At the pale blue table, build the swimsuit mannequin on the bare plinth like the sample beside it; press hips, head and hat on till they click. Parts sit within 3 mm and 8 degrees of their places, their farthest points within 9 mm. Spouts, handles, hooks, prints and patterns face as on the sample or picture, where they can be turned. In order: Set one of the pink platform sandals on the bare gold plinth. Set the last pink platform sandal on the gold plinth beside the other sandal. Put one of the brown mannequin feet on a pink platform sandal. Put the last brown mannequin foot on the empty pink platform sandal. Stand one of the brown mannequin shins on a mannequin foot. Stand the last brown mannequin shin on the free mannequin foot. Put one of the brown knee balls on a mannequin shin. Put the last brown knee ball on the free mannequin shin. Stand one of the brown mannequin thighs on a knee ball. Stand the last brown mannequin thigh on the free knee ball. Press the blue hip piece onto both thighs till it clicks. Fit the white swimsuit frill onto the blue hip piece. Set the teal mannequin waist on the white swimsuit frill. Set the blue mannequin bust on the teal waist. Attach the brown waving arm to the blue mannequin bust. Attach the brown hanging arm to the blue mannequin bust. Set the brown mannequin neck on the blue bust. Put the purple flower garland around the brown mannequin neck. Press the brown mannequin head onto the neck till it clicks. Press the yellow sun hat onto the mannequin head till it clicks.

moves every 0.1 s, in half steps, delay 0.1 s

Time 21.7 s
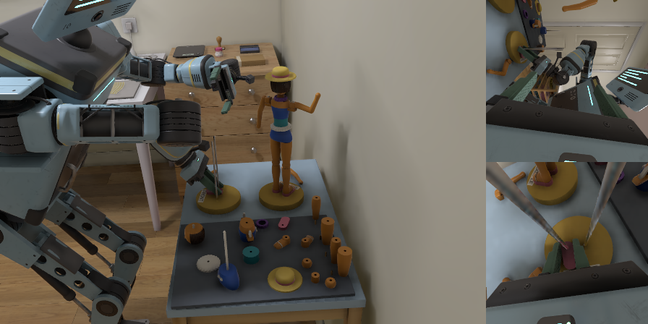C529 R476678524564576492487500401023e462596466 L476625583484507402479402497110e410626655

R500500498500500500510
R500500498500500500504
R494494499
R480480503
R466470505
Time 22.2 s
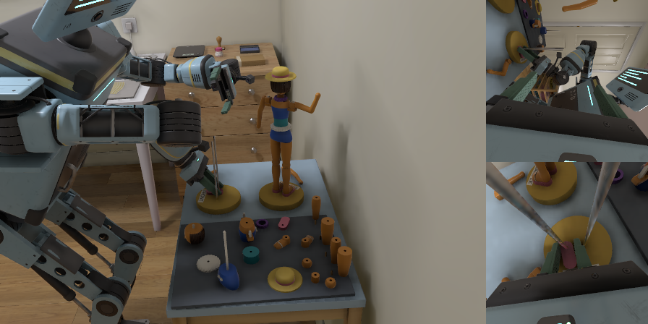C529 R476678524564576492487500401027e462595466 L476625582484507402479402497110e410626655

R461468506e500482512
R461464506
R461462506
R462452506
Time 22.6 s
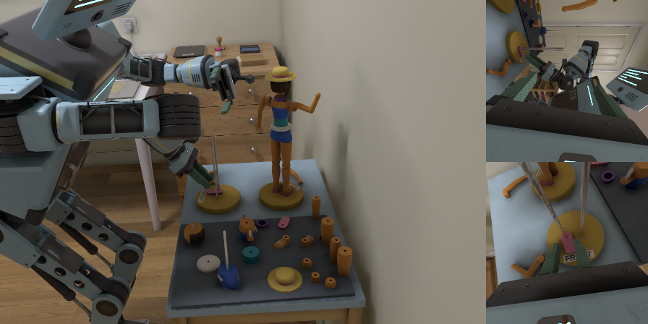C529 R469672525564576492488500401027e462592468 L476625582484507402478402497110e410626655

R466438505e499466508
R476420504e498454502
R490404502e498440490
R505396495e496434476
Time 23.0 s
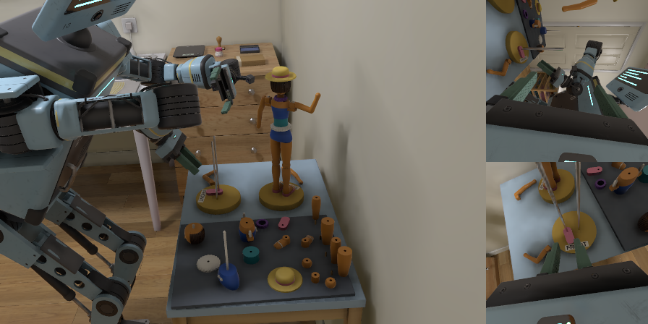C529 R461657526564576492488500401027e462585469 L476625583484507402478402497110e410625655

R517394491498502500500e493430469 Le500500500
R530400487e484412466
R543408479500504500500e482416450
R562424470e484446438
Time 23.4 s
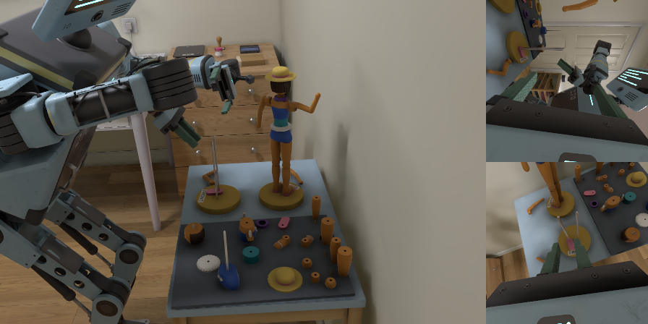C529 R463637525564576491487500401027e460569463 L476625582484507402479402497110e410626655

R581454461500506502500e491480431
R594480453500508502500e494498434
R597500448500508500500e495508442
R593516447500506500500e500530447
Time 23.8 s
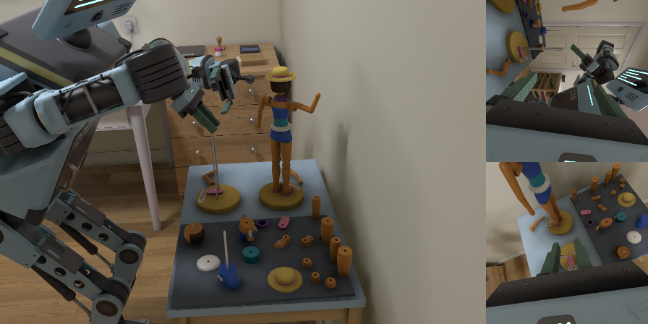C529 R480623517563577489482500402027e457562449 L476625582484507402479402497110e410626655

R590524445500508500500
R586532442500510498500
R581540438500510498500
R573550438500510500500
